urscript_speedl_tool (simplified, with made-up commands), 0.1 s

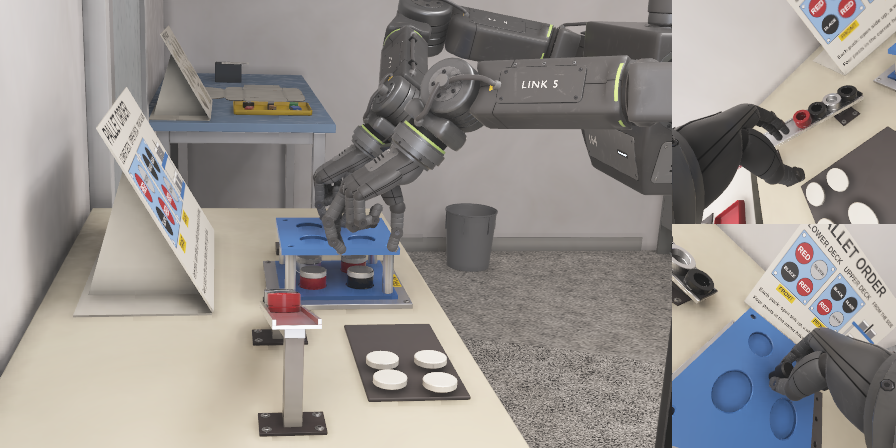R 9 372 1383, 0 100 0, -100 0 -3, 4, tips 14 26 104, 13 48 105, 6 38 53, -9 36 47, -18 35 43. L 45 311 1060, 0 100 0, 99 0 11, 49, tips 12 -8 105, 20 -70 105, 5 -70 105, -8 -34 55, -18 -33 50. Camera 476, 1 26 96, 100 -3 0

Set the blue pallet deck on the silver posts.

right: speedl(in_tool([0.002, 0.004, 0.005, 0.00, 0.00, 0.00]), a=5)
right: rq_move(255)
right: set_thumb([0.000, 0.000, 0.000])
right: set_index([0.000, 0.000, 0.000])
right: set_middle([0.000, 0.000, 0.000])
right: set_ring([0.000, 0.000, 0.000])
right: set_little([0.000, 0.000, 0.000])
left: speedl(in_tool([0.000, 0.000, 0.000, 0.00, 0.00, 0.00]), a=5)
left: rq_move(102)
left: set_thumb([-0.001, -0.018, 0.000])
left: set_index([0.000, 0.011, 0.000])
left: set_middle([0.000, 0.017, 0.000])
left: set_ring([0.000, 0.000, 0.000])
left: set_little([0.000, 0.000, 0.000])
